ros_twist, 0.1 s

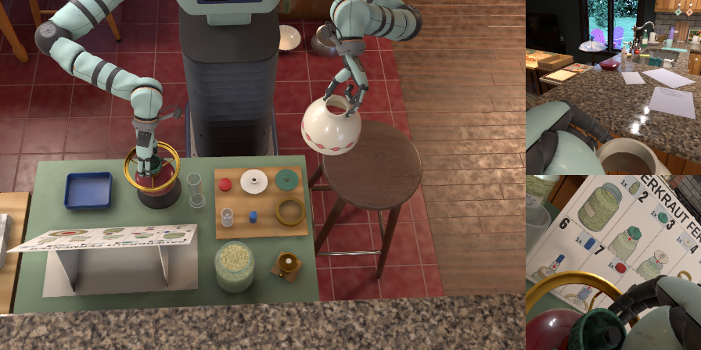R 521 -241 172, -1 1 -100, 96 -29 -1, 59, tips 13 3 104, 18 75 105, 3 75 105. L 560 223 466, 50 -52 -70, -72 -69 0, 33, tips 12 -7 105, 12 -69 105, 5 -38 52. Base. Camera 1214 -47 1432, -45 8 -89, 8 100 4

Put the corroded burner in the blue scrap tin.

right_twist: {linear: {x: 0.006, y: 0.005, z: -0.001}, angular: {x: 0.03, y: 0.01, z: -1.70}}
right_gripper: {position: 0.051}
right_thumb: {thumb_x: 0.000, thumb_y: 0.017, thumb_z: 0.000}
right_index: {index_x: 0.000, index_y: -0.018, index_z: 0.000}
right_middle: {middle_x: 0.000, middle_y: -0.020, middle_z: 0.000}
left_twist: {linear: {x: 0.003, y: 0.004, z: -0.002}, angular: {x: 0.00, y: 0.00, z: 0.00}}
left_gripper: {position: 0.018}
left_thumb: {thumb_x: 0.000, thumb_y: 0.000, thumb_z: 0.000}
left_index: {index_x: 0.000, index_y: 0.000, index_z: 0.000}
left_middle: {middle_x: 0.000, middle_y: 0.000, middle_z: 0.000}
cmd_vel: {linear: {x: 0.000, y: 0.000}, angular: {z: 0.00}}
